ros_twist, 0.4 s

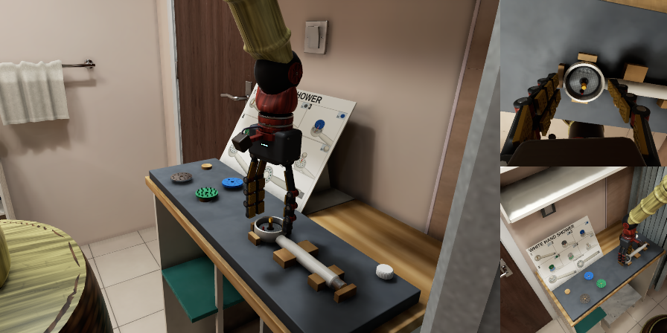R 536 73 78, -1 0 -100, 15 -99 0, 74. Camera 134 -407 422, 55 75 -36, 81 -58 2

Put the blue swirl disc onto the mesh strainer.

twist: {linear: {x: 0.008, y: 0.027, z: 0.045}, angular: {x: 0.00, y: 0.00, z: 0.00}}
gripper: {position: 0.074}
